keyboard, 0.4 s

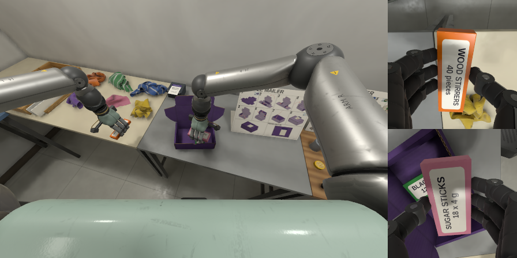R 32 590 364, 1 100 0, -41 1 -91, 47, tips 0 -35 145, 23 29 146, 0 30 147, -23 30 147. L -398 575 383, 1 100 1, -94 0 35, 36, tips 0 28 145, 23 -25 146, 0 -25 147, -23 -24 147. Base. Head 0 56. Camera 1555, 0 83 56, 100 0 0

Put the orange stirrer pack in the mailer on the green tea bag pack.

R> a27 f4 w18 e24 x15 L> d89 s12 q17 x15
